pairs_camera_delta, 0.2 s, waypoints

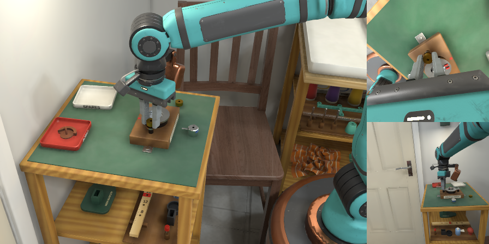R -80 -3 1013, -4 80 61, -86 -33 38, 20. Camera 1523, 3 -79 -61

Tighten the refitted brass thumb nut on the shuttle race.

position x=+0 y=+0 z=+0 rotation rx=-1.1 ry=+26.6 rz=+20.3 grip=-20
